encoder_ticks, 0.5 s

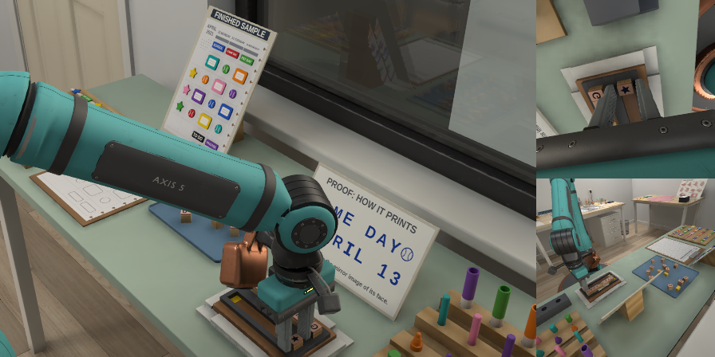R joints 44 -13 131 0 62 -117, 360 -287 786, 1 0 -100, -95 30 -1, 29. Camera -314 -647 1536, 72 44 -53, 53 -85 2
2548,1896,3544,2053,2748,719,29

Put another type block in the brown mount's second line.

2471,1879,3511,2052,2800,818,22
